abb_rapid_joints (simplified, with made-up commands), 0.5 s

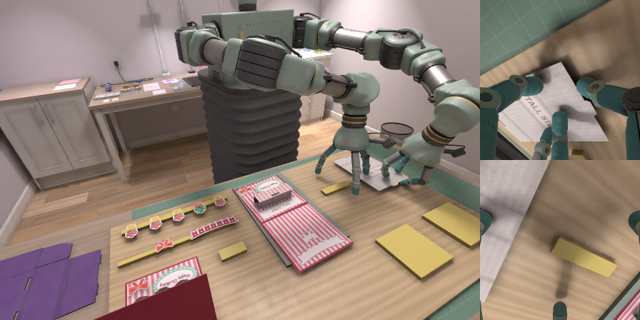R joints 89 1 -110 87 -125 90 -24, 492 42 37, 14 -10 -99, -7 -99 9, 142, tips 0 -81 147, 70 40 147, -70 40 146. L joints 86 16 -111 50 -103 107 -7, 559 177 30, -35 2 -94, 94 -6 -35, 40, tips 0 28 146, 24 -14 147, -24 -14 147. Torso joints 376. Base. Camera 850 -472 459, -76 37 -53, 47 88 -6
T_ROB_R: MoveAbsJ [89.3,0.9,-109.7,86.8,-125.1,90.1,-24.1], v10, fine, tool0;
T_ROB_R: g_MoveTo 142.1;
T_ROB_R: Set_thumb [0.0,-80.6,146.8];
T_ROB_R: Set_index [70.0,40.1,146.7];
T_ROB_R: Set_middle [-69.8,40.3,146.3];
T_ROB_L: MoveAbsJ [85.6,15.7,-111.1,49.5,-102.9,106.9,-7.0], v10, fine, tool0;
T_ROB_L: g_MoveTo 39.6;
T_ROB_L: Set_thumb [0.0,27.7,146.3];
T_ROB_L: Set_index [24.4,-14.0,146.7];
T_ROB_L: Set_middle [-23.8,-14.0,146.6];
Set_torso [376.4];
Set_base [0.0,0.0,0.0];

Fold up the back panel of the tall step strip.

T_ROB_R: MoveAbsJ [89.3,0.4,-110.1,86.2,-125.1,90.5,-24.3], v10, fine, tool0;
T_ROB_R: Set_index [69.8,39.9,146.0];
T_ROB_R: Set_middle [-69.8,40.2,146.3];
T_ROB_L: MoveAbsJ [86.8,16.9,-111.0,52.3,-102.9,107.3,-5.8], v30, fine, tool0;
T_ROB_L: g_MoveTo 39.7;
T_ROB_L: Set_thumb [0.0,27.6,146.3];
T_ROB_L: Set_index [24.7,-14.0,147.0];
T_ROB_L: Set_middle [-24.1,-14.3,146.7];
Set_base [0.0,0.1,0.0];
